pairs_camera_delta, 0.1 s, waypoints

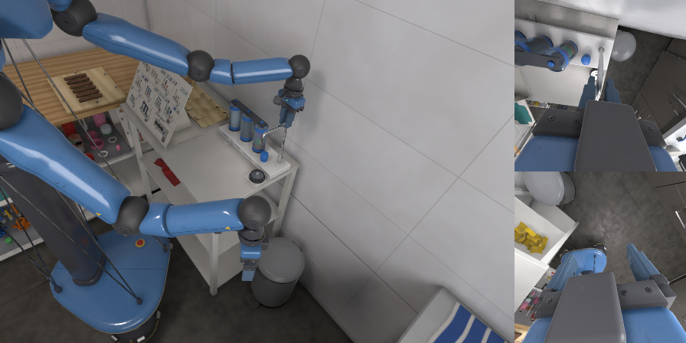R -29 245 838, -11 69 72, 4 73 -69, 94. L 107 -186 1134, -12 69 71, 63 61 -49, 20. Base. Camera 931, 11 -69 -72

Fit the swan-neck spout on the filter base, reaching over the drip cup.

R: position x=+0 y=+0 z=+0 | L: position x=-1 y=-18 z=-18 rotation rx=+0.3 ry=+3.2 rz=-3.0 grip=+40 | base forward=+0 left=+0 turn_left=+0.0
